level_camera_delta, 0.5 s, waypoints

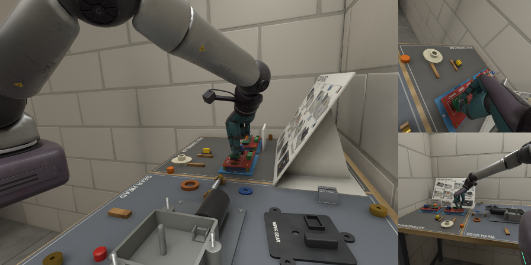R 95 199 626, 0 100 0, -14 0 99, 3, tips 15 35 124, 15 62 125, 6 45 63, -10 42 56, -22 42 51. Camera 263, -1 22 98, 100 7 0

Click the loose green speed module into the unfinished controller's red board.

R501507500500500500497t502516494i503485495m500500500r500499501l500500500
